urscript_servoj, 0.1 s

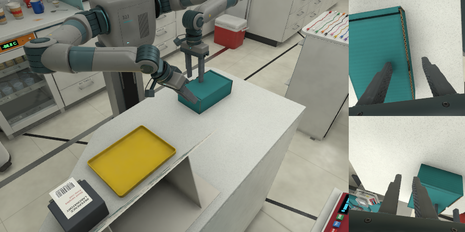R joints 104 45 -99 92 -61 58 -54, 690 -150 139, 16 58 -80, -98 -2 -21, 23. L joints 108 21 -101 111 99 -80 1, 536 28 83, 9 0 -100, -100 -4 -9, 61. Torso joints 636. Base. Camera 1212 -675 718, -57 48 -67, 66 75 -2
servoj([1.8066, 0.7869, -1.7280, 1.6105, -1.0708, 1.0132, -0.9448]) # right
rq_move(209) # right
servoj([1.8865, 0.3583, -1.7598, 1.9455, 1.7254, -1.3981, 0.0190]) # left
rq_move(133) # left
set_torso([0.636])
set_base([0.000, 0.000, 0.0000])

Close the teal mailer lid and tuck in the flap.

servoj([1.8669, 0.9817, -1.7706, 1.7606, -1.2253, 0.9668, -0.9545]) # right
rq_move(201) # right
servoj([1.8819, 0.3574, -1.7627, 1.9440, 1.7215, -1.3956, 0.0180]) # left
set_base([0.000, 0.000, -0.0002])
